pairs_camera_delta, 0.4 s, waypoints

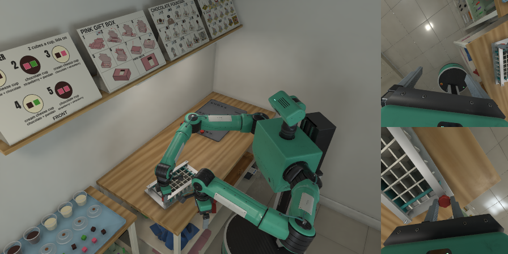R -145 394 1585, -3 81 59, 38 55 -74, 30. L 45 371 1209, -2 81 59, -25 -58 78, 110. Base. Camera 1329, 2 -81 -59

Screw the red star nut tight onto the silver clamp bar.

R: position x=+1 y=-1 z=+0 rotation rx=-0.9 ry=+39.0 rz=+28.0 grip=-30 | L: position x=+0 y=+0 z=+0 rotation rx=-0.1 ry=+0.0 rz=+0.1 | base forward=+0 left=+0 turn_left=+0.0
